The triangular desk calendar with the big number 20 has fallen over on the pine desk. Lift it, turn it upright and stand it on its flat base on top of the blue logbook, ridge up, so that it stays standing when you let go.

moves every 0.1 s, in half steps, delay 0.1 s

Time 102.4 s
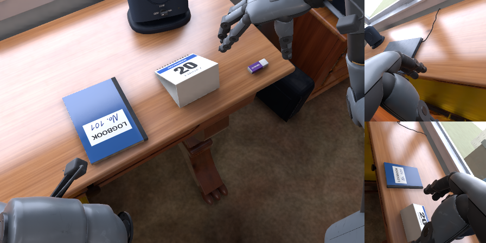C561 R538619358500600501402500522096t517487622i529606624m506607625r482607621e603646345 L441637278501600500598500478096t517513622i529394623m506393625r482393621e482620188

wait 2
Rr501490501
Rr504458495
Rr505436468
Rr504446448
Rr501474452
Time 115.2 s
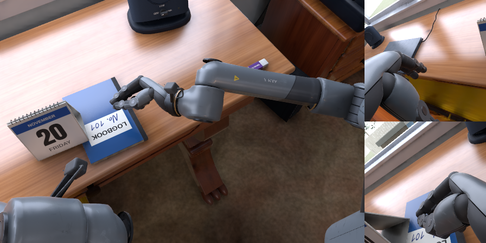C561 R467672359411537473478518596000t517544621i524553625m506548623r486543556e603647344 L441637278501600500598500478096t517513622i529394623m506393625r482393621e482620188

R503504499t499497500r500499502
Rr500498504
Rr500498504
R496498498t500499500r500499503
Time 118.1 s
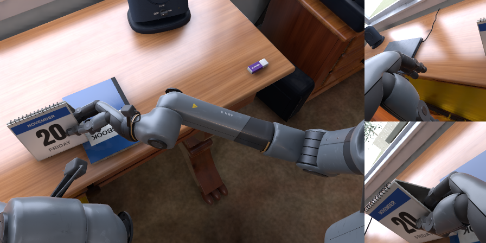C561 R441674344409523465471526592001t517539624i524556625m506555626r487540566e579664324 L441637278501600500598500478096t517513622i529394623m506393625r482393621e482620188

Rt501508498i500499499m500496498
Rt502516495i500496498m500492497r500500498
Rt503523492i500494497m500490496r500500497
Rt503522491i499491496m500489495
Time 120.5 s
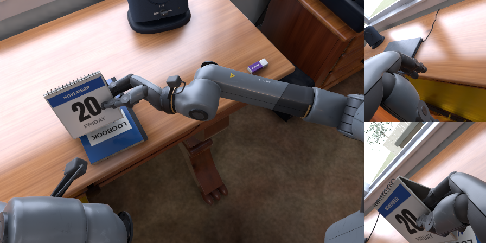C561 R462665356410519461465520591000t517541624i524556625m506553624r486543556e600652340 L441637278501600500598499478096t517513622i529394623m506393625r482393621e482620188

R517522511
R518522509
R516524508
R512522506
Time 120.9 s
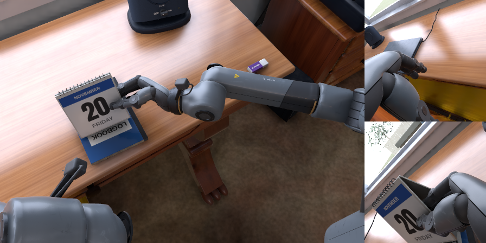C561 R466670358410519461465519592000t517541624i524556625m506553624r486543556e604649342 L441637278501600500598499478096t517513622i529394623m506393625r482393621e482620188

R509518505t501519492i499489495m500491495
R507514504
R505512503
R504508502
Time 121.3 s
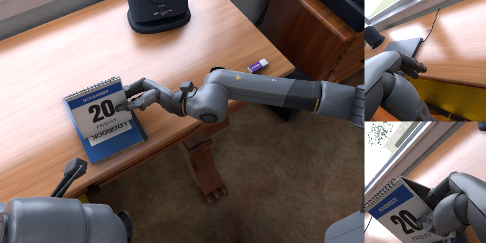C561 R468674359410518461465519592000t516541624i524555624m506554625r486543556e605647343 L441637278501600500598500478096t517513622i529394623m506393625r482393621e482620188

hold
R502508501
hold
hold
R500500500500500500500
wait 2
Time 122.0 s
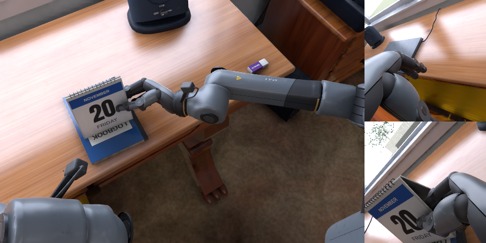C561 R468674359410518461464519592000t517541624i524555624m506554625r486543556e605647343 L441637278501600500598500478096t517513622i529394623m506393625r482393621e482620188

hold
R500500500i499490496m500489494
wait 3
Rt501514495i499493497m500492496
R502504501t500504499i500498499m500498499
R502508501501500498500t500499500i500501500m500501500
R502508501t500499500i500501500m500501500
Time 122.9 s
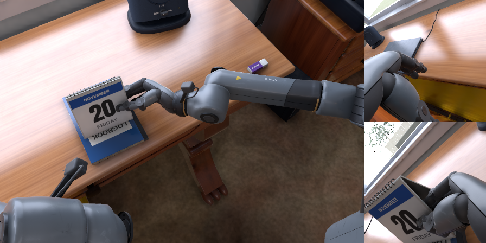C561 R468674359410518461464519592000t517540624i524556624m506554625r486543556e605647343 L441637278501600500598500478096t517513622i529394623m506393625r482393621e482620188

Rt499498500i500502500m500502500
Rt500498500i500503500m500503500
Rt500493499i501506500m500506500r500499502
Rt500491499i501507500m500508499r500499505
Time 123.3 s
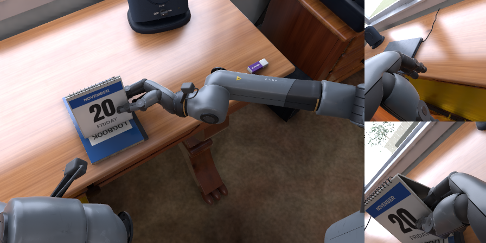C561 R468675360410519461465519592003t517537624i524558624m506556625r486543556e605647343 L441637278501600500598499478096t517513622i529394623m506393625r482393621e482620188

Rt500493500m500506500r500499505
Ri500502500r500499505
Rt500499500r500499505
Rr500499504
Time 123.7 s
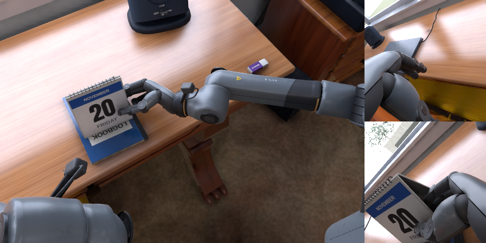C561 R468675360410519461465519592018t517529624i525564624m506564625r487542561e605647343 L441637278501600500598500478096t517513622i529394623m506393625r482393621e482620188

Rr500499504
hold
hold
R504498502
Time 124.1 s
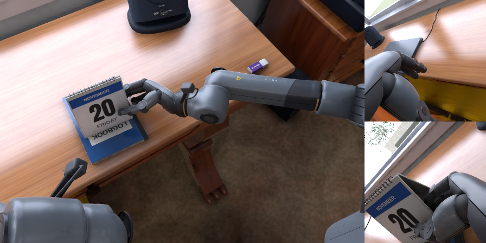C561 R468675359410519461465519592018t517529623i525564624m506564625r487541566e605647343 L441637278501600500598500478096t517513622i529394623m506393625r482393621e482620188

R509498505
R518498509
R523496512
R530496516
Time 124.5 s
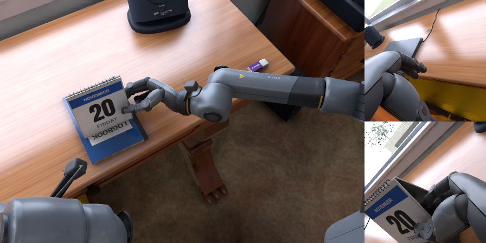C561 R471674361410519461465519592018t517529623i525564624m506564625r487541567e606645344 L441637278501600500598500478096t517513622i529394623m506393625r482393621e482620188

R537494519t500496500i500504500m500504499
R544488523t500491500i501509500m500510499
R548482525t500486500i501514501m500515500
R553470523t500483500i502517500m500517500
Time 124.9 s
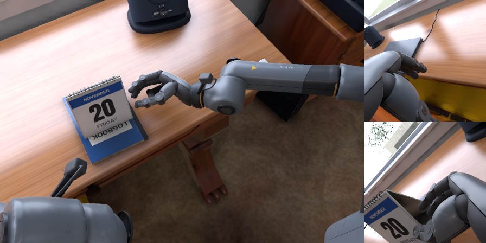C561 R479672365410519461465519592029t517524623i526570624m506570624r487541567e612637348 L441637278501600500598499478096t517513622i529394623m506393625r482393621e482620188

R555456520498500499500t500481500i502518500m500518500
R554444512i501513500m500513500
R548438507500500500500i501508500
R539436502
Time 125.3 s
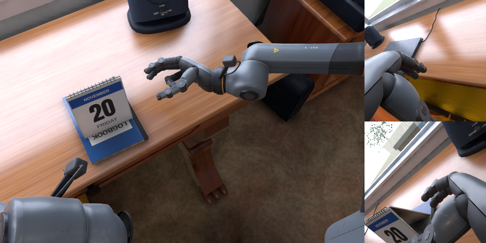C561 R491662369410519461465520592068t517505624i527589625m506590624r487541567e621622351 L441637278501600500598499478096t517513622i529394623m506393625r482393621e482620188

R532438499
R522448496
R515462497
R507480499
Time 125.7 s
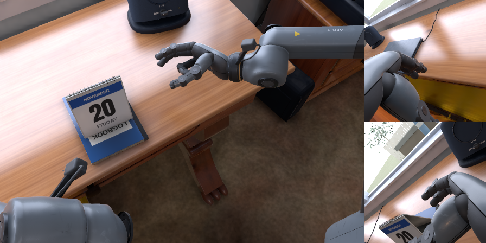C561 R497650368410519461465519592072t516503623i528591625m506591624r487541567e628609350 L441637278501600500598499478096t517513622i529394623m506393625r482393621e482620188

hold
hold
hold
hold
